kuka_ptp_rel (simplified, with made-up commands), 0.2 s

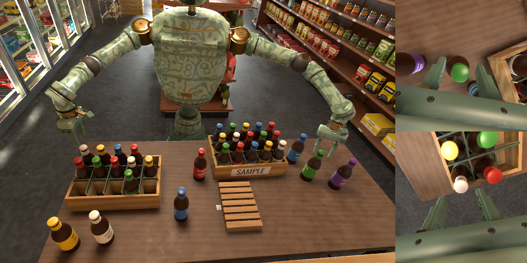R joints 65 41 -49 64 104 -124 -40, 555 -392 261, 0 -1 -100, 99 10 0, 52. L joints 65 77 -86 49 142 -65 -47, 424 670 199, 38 -15 -91, -38 -92 0, 52. Torso joints 434. Base. Camera 1156 114 898, -75 -3 -66, -9 99 6

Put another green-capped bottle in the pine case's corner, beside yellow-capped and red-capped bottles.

R: PTP_REL {A1 -0.04, A2 0.07, A3 0.02, A4 0.09, A5 0.03, A6 0.01, A7 0.02}
L: PTP_REL {A1 -2.70, A2 -2.19, A3 0.43, A4 -3.12, A5 1.97, A6 1.34, A7 -3.00}
